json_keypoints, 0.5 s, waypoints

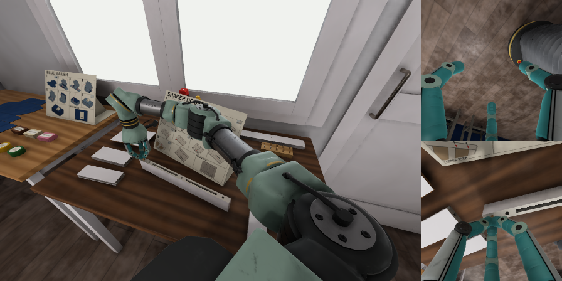R 636 -189 85, 0 0 -100, -89 46 0, 0, tips 0 -5 146, 5 3 146, -5 4 147. L 303 443 196, -7 -2 -100, 16 -99 0, 104, tips 0 60 147, 52 -30 147, -52 -30 146. Base. Head -44 38. Camera 87 -58 544, 57 -55 -62, -69 -72 0
{"right": {"points": [636.3, -188.9, 205.4, 645.0, -193.9, 85.4, 627.2, -184.8, 85.4], "thumb": [0.0, -5.3, 146.4], "index": [4.9, 3.4, 146.4], "middle": [-5.2, 3.7, 147.0]}, "left": {"points": [311.7, 445.2, 315.8, 313.1, 381.9, 196.4, 293.3, 504.6, 195.8], "thumb": [0.0, 60.4, 146.5], "index": [52.0, -30.0, 146.6], "middle": [-51.8, -30.2, 146.4]}, "base": [0.0, 0.0, 0.000], "head": [-0.766, 0.663]}

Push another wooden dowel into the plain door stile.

{"right": {"points": [634.4, -188.3, 232.7, 643.9, -193.2, 112.8, 626.1, -184.0, 112.7], "thumb": [0.0, 3.7, 142.1], "index": [-7.2, -4.3, 140.2], "middle": [7.9, -4.0, 139.8]}, "left": {"points": [309.9, 445.6, 316.3, 311.5, 382.0, 196.9, 291.6, 505.1, 196.3], "thumb": [0.0, 60.3, 146.5], "index": [52.0, -29.9, 146.0], "middle": [-51.4, -30.2, 146.6]}, "base": [0.0, -0.1, 0.000], "head": [-0.764, 0.663]}
